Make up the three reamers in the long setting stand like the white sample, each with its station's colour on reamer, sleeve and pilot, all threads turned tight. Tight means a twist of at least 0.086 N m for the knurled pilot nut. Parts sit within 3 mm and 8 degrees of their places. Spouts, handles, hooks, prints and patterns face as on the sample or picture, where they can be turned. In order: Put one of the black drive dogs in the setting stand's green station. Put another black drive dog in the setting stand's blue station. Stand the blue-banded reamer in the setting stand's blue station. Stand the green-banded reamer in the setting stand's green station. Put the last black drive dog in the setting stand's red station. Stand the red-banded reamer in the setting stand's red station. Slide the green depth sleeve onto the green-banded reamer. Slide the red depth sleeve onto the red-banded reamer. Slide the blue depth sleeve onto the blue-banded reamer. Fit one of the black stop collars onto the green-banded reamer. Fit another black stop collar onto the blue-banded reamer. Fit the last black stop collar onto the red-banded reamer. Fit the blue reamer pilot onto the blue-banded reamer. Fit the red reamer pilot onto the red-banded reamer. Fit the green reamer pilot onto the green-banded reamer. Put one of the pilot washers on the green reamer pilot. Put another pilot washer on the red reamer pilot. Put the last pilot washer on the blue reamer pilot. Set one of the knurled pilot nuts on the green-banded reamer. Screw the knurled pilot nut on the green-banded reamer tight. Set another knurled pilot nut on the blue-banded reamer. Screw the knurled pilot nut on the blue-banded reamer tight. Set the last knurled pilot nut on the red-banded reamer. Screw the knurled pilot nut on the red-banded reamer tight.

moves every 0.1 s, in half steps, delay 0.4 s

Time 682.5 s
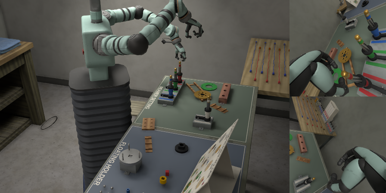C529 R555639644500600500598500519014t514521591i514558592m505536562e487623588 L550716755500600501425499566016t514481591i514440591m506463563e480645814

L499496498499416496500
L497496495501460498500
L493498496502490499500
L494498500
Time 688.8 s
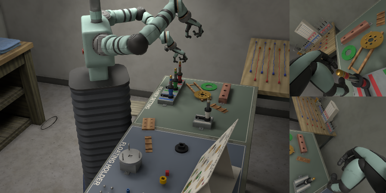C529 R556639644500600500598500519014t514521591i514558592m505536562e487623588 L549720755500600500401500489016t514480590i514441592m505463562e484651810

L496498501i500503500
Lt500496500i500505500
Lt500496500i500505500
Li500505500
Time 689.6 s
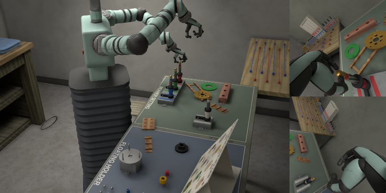C529 R555639644500600500598500519014t514521591i514558592m505536562e487623588 L549720755500600500401500487008t514476590i515447592m505463562e484651809

Lt501496498i501505497m500500499
Lt501491495i502509493m500500497
L499498502500508500500t501486492i503513490
L496498501500546500500i503513491m500500497
L496498501499586502500t501487494i503513492m500500497
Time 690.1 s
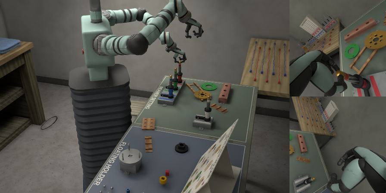C529 R555639644500600500598500519014t514521591i514558592m505536562e487623588 L549720755500600500401500487004t515474591i515451593m506463562e484651809

L495498503499594502500t500486494i503514492
L497498503498584501500t499484492i503515490m500500497e497468505
L499498502499578498500i504516490
L501498502499578498500i504517489m500500498e495538503
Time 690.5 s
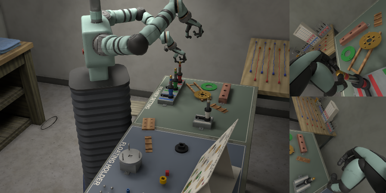C529 R556639644500600500598500519014t514521591i514558592m505536562e487623588 L549720754500600501401499510004t516474590i515451591m506463559e483651811

L500498500498580501500m500500498
L496498501496562501500
L496498501498530499500
Lt496483491i504518488m500499498
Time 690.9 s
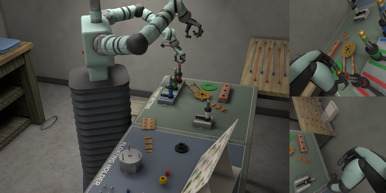C529 R555639644500600500598500519014t514521591i514558592m505536562e487624588 L550720755500600502431499572003t519473590i515451592m506463555e481649814

Lt499490495i502510495
Lt497502503i499495504m500500501
Lt497508502i498488503m500501507
Lt497514502i498483502
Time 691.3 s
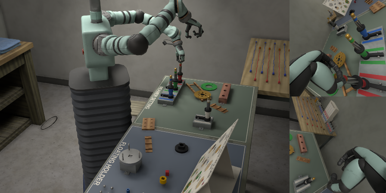C529 R555639644500600500598500519014t514521591i514558592m505536562e487624588 L549720754500600500454500589000t517467588i517458588m506463554e481656813

Lt497515502i498486501
Lm500500504
Lt499504500i499496500
hold
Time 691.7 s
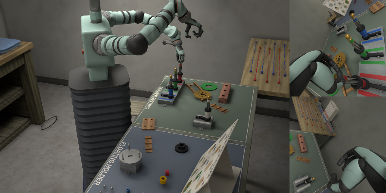C529 R555639644500600500598500519014t514521591i514558592m505536562e487624588 L549720755500600500454500589004t515472590i515449592m506464558e481656813

L496484499t500499500
L496470501
L499472502500478500500
L499486502500442500500
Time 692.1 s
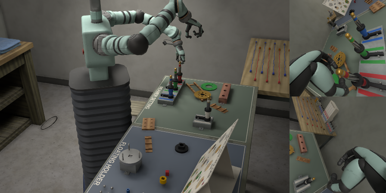C529 R556639644500600500598500519014t514521591i514558592m505536562e487623588 L549720755500600500454500589017t514482591i514440592m506464562e481656813

L496494501500420500500
L494496500500418500500e503468497
L495496497498418501500e500510500
L500496500499410498500
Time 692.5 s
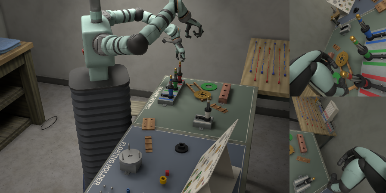C529 R556639644500600500598500519014t514521591i514558592m505536562e487624588 L550716755500600501436499577016t514481591i514440592m506464562e480649815

L501498502499400498500
L500494500499418498500
L496496493499458498500
L494498493
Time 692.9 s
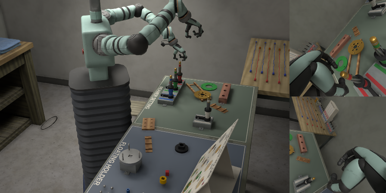C529 R555639644500600500598500519014t514521591i514558592m505536562e487624588 L549716755499600501403499524016t514481591i514440592m506464562e481647814

hold
hold
hold
hold
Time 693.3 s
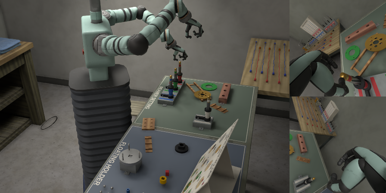C529 R556639644500600500598500519014t514521591i514558592m505536562e487624588 L549716754500600500401500487016t514481591i514440592m506464562e484648810

hold
L499506502t500498500i500502500
L501514504t500497499i500503499
L501518504t500498500i500502500
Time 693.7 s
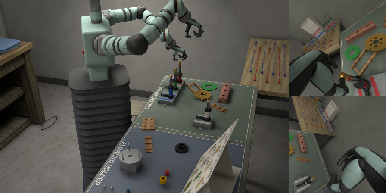C529 R555639644500600500598500519014t514521591i514558592m505536562e487624588 L549716754500600500401500487016t514481591i514440592m506464562e484648810

L499516504t500498499i500503499
L499508504t501500500i500500501
Lt500501500
Lt500501500i500499500
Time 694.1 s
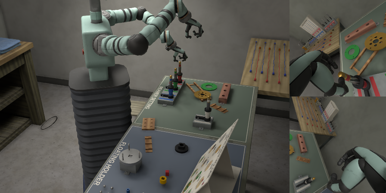C529 R555639644500600500598500519014t514521591i514558592m505536562e487624588 L549718754500600500401500487014t514479591i514442591m506464562e484649809

Lt500498500i500503500
Lt501495500i501505500
hold
Li500505500
Lt500498500i500505500
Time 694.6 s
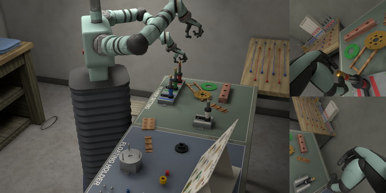C529 R555639644500600500598500519014t514521591i514558592m505536562e487624588 L550720755500600500401500487013t514479590i514443592m506464562e484651809

Li501505500
Lt499502500i500501500
Lt500496497i501505496m500500499
L496498501t501489494i502511493m500500497
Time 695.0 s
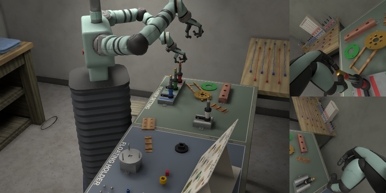C529 R555639644500600500598500519014t514521591i514558592m505536562e487624588 L550720755500600500401500487005t515474591i515449592m506464562e484651809

Lt502484492i503514491
L498496501500508500500m500500497
L498498501500546500500t501488495i502512494m500500497
L496498501501586502500t501493497i502508497
L495498503501594502500t500492497i501509496m500500497e486472518
L497498503498584501500t500490495i499510494
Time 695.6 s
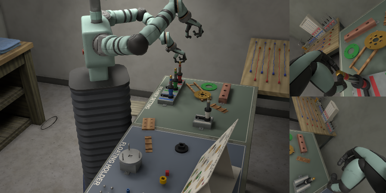C529 R555639644500600500598500519014t514521591i514558592m505536562e487624588 L549720754500600500401500488004t515474590i515451591m506463559e484651810

L499498502498572499500t500488494i500512492m500500497e503480497
L501498502497542497500t500487493i502513491
L500496500t499485492i503515490m500499498
L498496501500502500500
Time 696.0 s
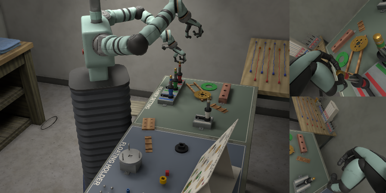C529 R555639644500600500598500519014t514521591i514558592m505536562e487624588 L549720754499600501407499536004t516473590i517451592m506463556e481648813

hold
Li504516489
Lt500489495i503512493
Lt500497498i501504498
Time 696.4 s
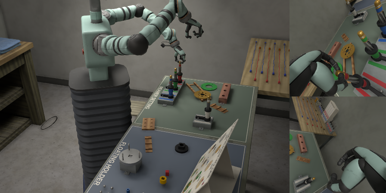C529 R556639644500600500598500519014t514521591i514558592m505536562e487624588 L550720754500600500424500565003t517473590i515451592m506463553e481646813

Lt500501500i500499500
Lt500502500i500498500
Lt500502500i500497500
Lt500503500i500497500
Lt499506500i499492500m500501502
Lt498508501i499491499m500501505
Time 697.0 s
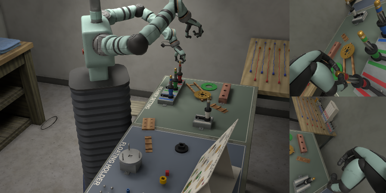C529 R555639644500600500598500519014t514521591i514558592m505536562e487624588 L550720755500600500424500565004t517473590i515451592m506462553e481646813

Lt498505500i499493499m500501506
Lt498502500m500501506
L496498501500492500500m499500505
L494498502501466502500e500500500
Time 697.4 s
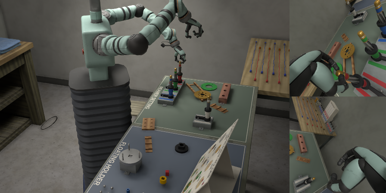C529 R555639644500600500598500519014t514521591i514558592m505536562e487624588 L550720755500600500424500565011t516478590i515445592m506463554e481646813

L496498499501440502500e497526503
L498498499500422500500
L498496501499404498500
L498496501501406496500
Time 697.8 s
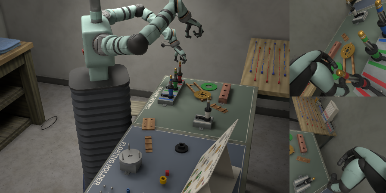C529 R555639644500600500598500519014t514521591i514558592m505536562e487624588 L549720755500600500420499560017t514481590i514440591m505464561e481645813

L500496500501444496500
hold
hold
Lt500499500
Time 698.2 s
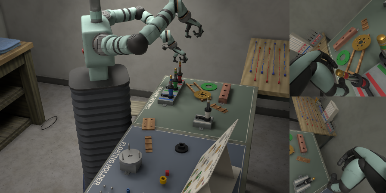C529 R555638644500600500598500519014t514521591i514558592m505536562e487623588 L549720755499600500400499502017t514481590i514440591m505464562e483651810

Lt500496499i500504499
Lt500498500i500502500
Lt500496499i500504499m500500499
Lt500502501i500500501
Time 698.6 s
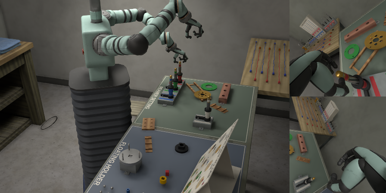C529 R556639643500600500598500519014t514521591i514558592m505536562e487623588 L550720754501600500401501487017t514481590i514440591m505464562e484652809

Lt500497501i500504501m500500501
Li500504501
L497496503i501505500
Lt501497500i501506500
Lt501497500i501505500
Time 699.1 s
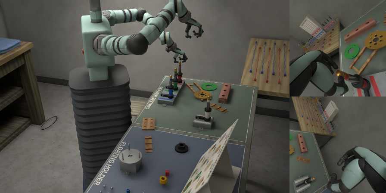C529 R555639644500600500598500519014t514521591i514558592m505536562e487623588 L550720755501600500401501487013t514479590i514443591m505464561e484652809

Li500505500
Lt500501500i501506500
Lt500497498i501506497m500500499
Lt501490494i502510493m500500497
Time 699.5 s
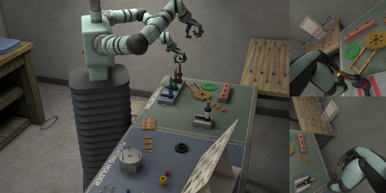C529 R555639644500600500598500519014t514521591i514558592m505536562e487623588 L549720755501600500401501487007t514475591i515448592m505464563e484651809

Lt502483490i503513489
Lt502484491i503513490m501500497
L496496501500514500500t502483491i504515490m500500497
L496498501501554502500
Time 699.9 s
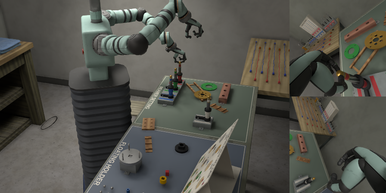C529 R555639644500600500598500519014t514521591i514558592m505536562e487623588 L550720755500600500401501487005t515475591i516452592m505464562e484651809

L496498501501588502500m500500497
L497498503498594501500
L497498503498586501500e497472505
L499498502498566499500t497484491i504516489m500500498
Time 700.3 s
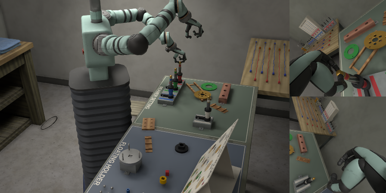C529 R556639644500600500598500519014t514521591i514558592m505536562e487623588 L549720755500600501400500497003t516474590i515452592m505464558e483651812

L501498502498534499500
L498498501
Lt495484491m500499498
hold
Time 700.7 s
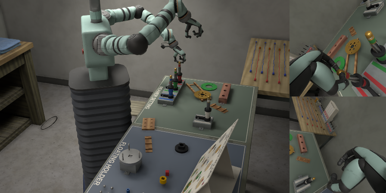C529 R555638644500600500598500519014t514521591i514558592m505536562e487623588 L549720755500600501418499558003t521473590i515452592m505464556e481647814

hold
hold
Lt494484491i504517488
L497500503
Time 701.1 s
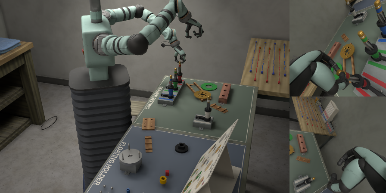C529 R555639644500600500598500519014t514521591i514558592m505536562e487623588 L550720755500600500424500565003t521473590i515452592m505463554e481647814

hold
hold
hold
L497500503502528499500
L497500503502550499500
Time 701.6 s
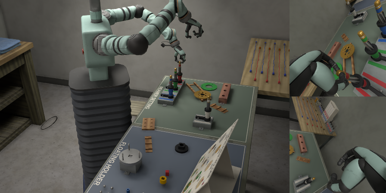C529 R555639644500600500598500519014t514521591i514558592m505536562e487623588 L549720755500600500424500565003t520473590i515451592m505463553e481647814

L498500501498538501500
Lt494485491
hold
hold
L496498501499520498500
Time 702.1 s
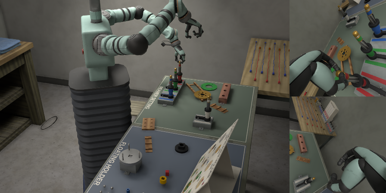C529 R555639644500600500598500519014t514521591i514558592m505536562e487623588 L549720755500600501439499579003t519473590i515452592m505463553e481652814

L496498501499536498500
L497498503500526500500
L499498502500510500500
Lt502488494i502511494m500499500
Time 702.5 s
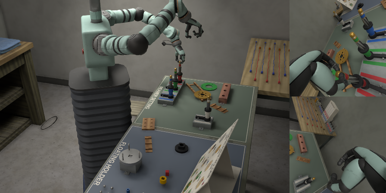C529 R555639644500600500598500519014t514521591i514558592m505536562e487623588 L549720755500600500443500582003t519473590i515452592m505463553e481653814

hold
Lt501499503i500499503m500501510
Lt500497502
Lt500505502i498490502m500502507
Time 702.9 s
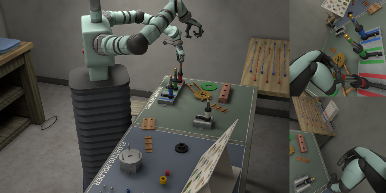C529 R556639644500600500598500519014t514521591i514558592m505536562e487623588 L549720755500600500457500590000t514467587i517458588m505463553e481656813

Lt500510501i498486501m500500503
Lt500513501i498485500
L496498501t500511501
hold
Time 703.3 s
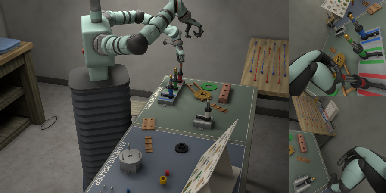C529 R555639644500600500598500519014t514521591i514558592m505536562e487623588 L549720755500600500457500590000t514467590i517458591m505464560e481656813

Lt500503499
hold
hold
L498488501
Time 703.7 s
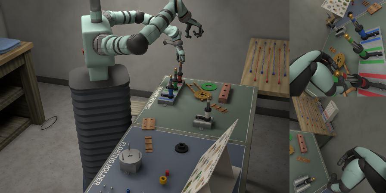C529 R556639644500600500598500519014t514521591i514558592m505536562e487623588 L549720755500600500457500590014t514479592i514442592m505464563e481656813

L498472501
L498470501502482499500
L498484501502448501500e496446509
L497494503500426500500e506414498
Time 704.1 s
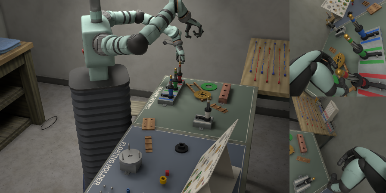C529 R555639644500600500598500519014t514521591i514558592m505536562e487623588 L549720755500600500457500590016t514481591i514441592m505464563e481656813

L494496502499422498500e511424487
L493496498498426501500e503482497
L498496499498426501500
L501500502500412500500e508536492
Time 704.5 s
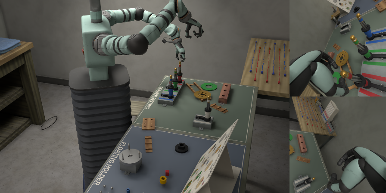C529 R556639644500600500598500519014t514521591i514558592m505536562e487623588 L550716755500600501441499581016t514481591i514441592m505464563e481649814

L501494502499400498500e523522471
L498494499501426496500
L494498493501470498500
L494498493
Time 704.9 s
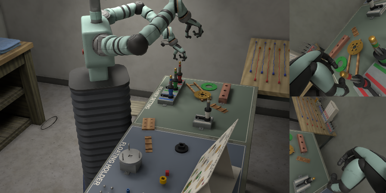C529 R555639644500600500598500519014t514521591i514558592m505536562e487624588 L549716755499600501404499529016t514481591i514441592m505464563e482644812

hold
hold
hold
L500506506t500499500i500501500
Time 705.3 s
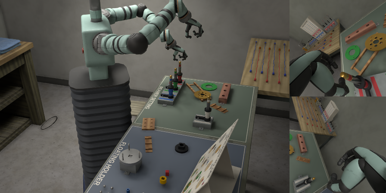C529 R556639644500600500598500519014t514521591i514558592m505536562e486623588 L549716754500600500401500487016t514481591i514441592m505464563e485644808

L500514508t500497499i500503499m500500499
L500518508t500498500i500501500m500499500
L500516506t500498499i500502499m500500499
L497508505t500500501i500499500m500499500
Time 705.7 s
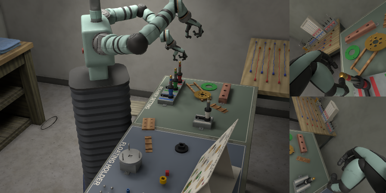C529 R555639644500600500598500519014t514521591i514558592m505536562e486623588 L549716754500600500401500487016t514481591i514441592m505464563e485645808

hold
hold
Lt500498500i500502501
Lt500495500i500504501m500501500
